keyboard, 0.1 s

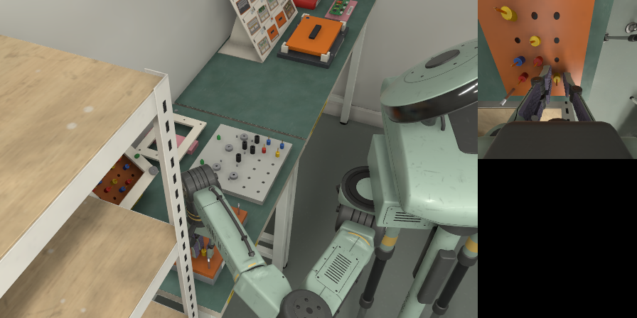R -92 1047 732, 0 100 0, 92 0 -40, 21. Base. Camera 1094, 0 71 71, 100 0 0

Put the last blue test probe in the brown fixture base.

> r2
